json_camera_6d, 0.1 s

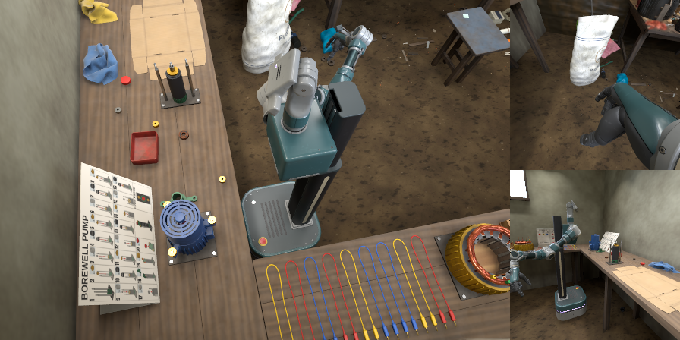R 354 -570 1677, -48 46 75, 3 -84 54, 53, tips 15 0 125, 15 93 126, 6 43 75, -10 40 66, -21 39 60. Base. Camera 2036, 3 -43 -90
{"arm": {"position": [0.354, -0.570, 1.677], "rotation": [-0.879, -0.282, -0.385, 0.035, -0.843, 0.537], "gripper": 0.053, "thumb": [0.015, 0.000, 0.125], "index": [0.015, 0.093, 0.126], "middle": [0.006, 0.043, 0.075], "ring": [-0.010, 0.040, 0.066], "little": [-0.021, 0.039, 0.060]}, "base": [0.000, 0.000, 0.000]}

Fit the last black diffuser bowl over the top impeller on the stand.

{"arm": {"position": [0.352, -0.562, 1.697], "rotation": [-0.879, -0.282, -0.385, 0.035, -0.843, 0.537], "gripper": 0.053, "thumb": [0.016, 0.000, 0.125], "index": [0.015, 0.093, 0.126], "middle": [0.006, 0.043, 0.075], "ring": [-0.010, 0.040, 0.065], "little": [-0.021, 0.039, 0.060]}, "base": [0.000, 0.000, 0.000]}
